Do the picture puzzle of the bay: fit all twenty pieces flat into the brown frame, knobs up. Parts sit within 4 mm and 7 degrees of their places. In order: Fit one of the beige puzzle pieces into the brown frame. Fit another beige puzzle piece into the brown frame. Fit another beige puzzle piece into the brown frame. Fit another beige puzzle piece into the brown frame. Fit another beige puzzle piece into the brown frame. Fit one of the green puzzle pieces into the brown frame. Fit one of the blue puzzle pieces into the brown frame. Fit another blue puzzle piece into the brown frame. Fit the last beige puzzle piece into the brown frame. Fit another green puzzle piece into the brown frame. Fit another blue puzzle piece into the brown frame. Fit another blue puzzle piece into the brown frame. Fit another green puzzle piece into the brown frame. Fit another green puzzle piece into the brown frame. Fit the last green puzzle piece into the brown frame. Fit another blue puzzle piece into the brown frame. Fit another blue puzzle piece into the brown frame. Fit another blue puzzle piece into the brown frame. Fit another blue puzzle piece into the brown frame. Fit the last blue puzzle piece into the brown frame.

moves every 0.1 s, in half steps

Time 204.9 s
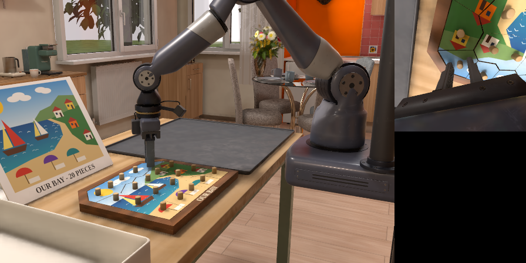C514 R467590507499600499523499403030e530474513

R504462502
R506434508
R511410517500500500540
R526404541500500500540
R540412570500500500540
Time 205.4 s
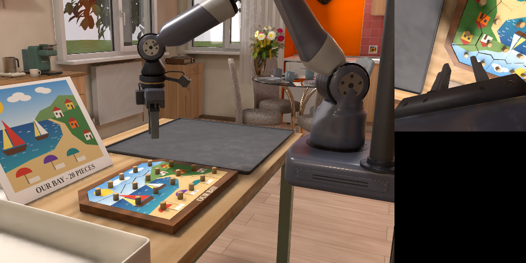C514 R471569514499600499523499403048e540465516

R555438593500500498540
R563466603502500498540
R565486609502500498540
R563496607500500498539
R553500591
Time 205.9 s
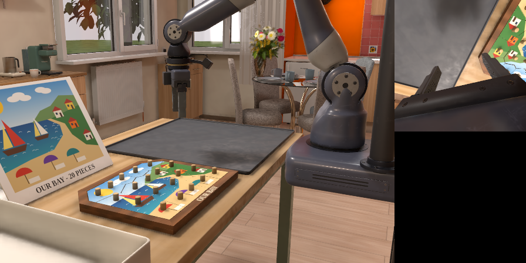C514 R487562542500600499522499403093e554456527

R544500572502500500500
R531500552
R518500531
R509500514
hold
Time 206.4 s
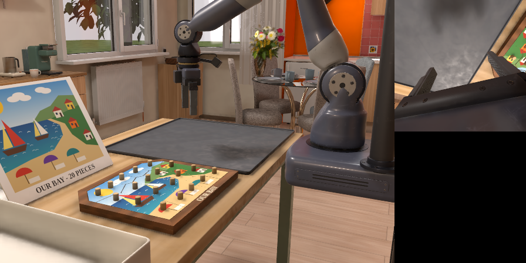C514 R493562552500600500523500403110e559455531

R502498500
hold
hold
hold
R500500500
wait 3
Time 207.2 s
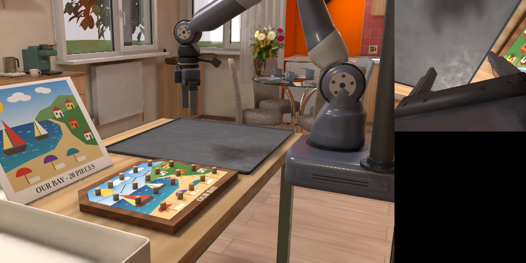C514 R493562552500600500523500403110e558455531

hold
hold
hold
hold
hold
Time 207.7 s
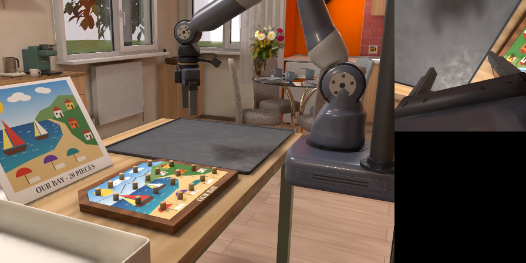C514 R493562552500600500523500403110e558455531

done
